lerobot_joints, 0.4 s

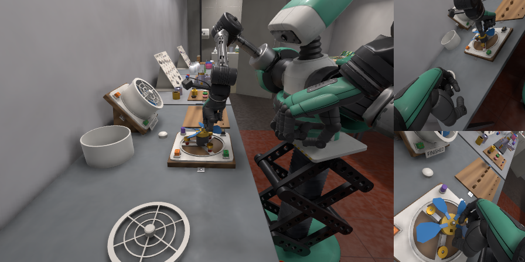R joints 138 2 -116 99 118 -92 172, 420 22 925, 7 16 -98, 3 -99 -16, 4, tips 17 32 107, 19 57 106, 7 44 65, -10 42 57, -22 41 53. L joints 130 117 -79 132 117 -89 -13, 306 358 1048, 0 0 -100, -81 58 0, 4, tips 17 -33 106, 18 -60 108, 7 -43 74, -10 -40 66, -21 -39 60. Torso joints 180. Camera 523 656 1237, -9 -90 -43, -99 11 -1
{"right_j1.pos": 138.4, "right_j2.pos": 1.8, "right_j3.pos": -115.8, "right_j4.pos": 98.7, "right_j5.pos": 117.5, "right_j6.pos": -91.8, "right_j7.pos": 171.8, "right_grip.pos": 4, "right_thumb_x.pos": 16.8, "right_thumb_y.pos": 32.0, "right_thumb_z.pos": 106.6, "right_index_x.pos": 19.0, "right_index_y.pos": 57.0, "right_index_z.pos": 105.7, "right_middle_x.pos": 6.8, "right_middle_y.pos": 44.4, "right_middle_z.pos": 64.8, "right_ring_x.pos": -10.2, "right_ring_y.pos": 42.4, "right_ring_z.pos": 57.2, "right_little_x.pos": -21.5, "right_little_y.pos": 40.8, "right_little_z.pos": 52.5, "left_j1.pos": 130.0, "left_j2.pos": 116.5, "left_j3.pos": -78.7, "left_j4.pos": 132.5, "left_j5.pos": 116.6, "left_j6.pos": -89.3, "left_j7.pos": -12.5, "left_grip.pos": 4, "left_thumb_x.pos": 17.4, "left_thumb_y.pos": -33.2, "left_thumb_z.pos": 106.2, "left_index_x.pos": 18.0, "left_index_y.pos": -60.4, "left_index_z.pos": 107.8, "left_middle_x.pos": 6.6, "left_middle_y.pos": -43.5, "left_middle_z.pos": 74.3, "left_ring_x.pos": -10.1, "left_ring_y.pos": -40.0, "left_ring_z.pos": 65.9, "left_little_x.pos": -21.1, "left_little_y.pos": -39.3, "left_little_z.pos": 59.6, "t1.pos": 179.8}

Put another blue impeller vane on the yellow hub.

{"right_j1.pos": 138.6, "right_j2.pos": 1.9, "right_j3.pos": -115.5, "right_j4.pos": 98.6, "right_j5.pos": 117.7, "right_j6.pos": -92.1, "right_j7.pos": 171.7, "right_grip.pos": 6, "right_thumb_x.pos": 16.8, "right_thumb_y.pos": 32.0, "right_thumb_z.pos": 106.7, "right_index_x.pos": 19.0, "right_index_y.pos": 61.4, "right_index_z.pos": 109.0, "right_middle_x.pos": 6.8, "right_middle_y.pos": 44.4, "right_middle_z.pos": 64.7, "right_ring_x.pos": -10.5, "right_ring_y.pos": 41.9, "right_ring_z.pos": 57.5, "right_little_x.pos": -20.7, "right_little_y.pos": 40.5, "right_little_z.pos": 53.0, "left_j1.pos": 130.0, "left_j2.pos": 116.5, "left_j3.pos": -78.6, "left_j4.pos": 132.5, "left_j5.pos": 116.6, "left_j6.pos": -89.3, "left_j7.pos": -12.5, "left_grip.pos": 4, "left_thumb_x.pos": 17.5, "left_thumb_y.pos": -33.3, "left_thumb_z.pos": 106.2, "left_index_x.pos": 17.8, "left_index_y.pos": -60.2, "left_index_z.pos": 107.6, "left_middle_x.pos": 6.6, "left_middle_y.pos": -43.5, "left_middle_z.pos": 74.5, "left_ring_x.pos": -10.2, "left_ring_y.pos": -40.2, "left_ring_z.pos": 65.6, "left_little_x.pos": -21.6, "left_little_y.pos": -39.2, "left_little_z.pos": 58.8, "t1.pos": 179.7}
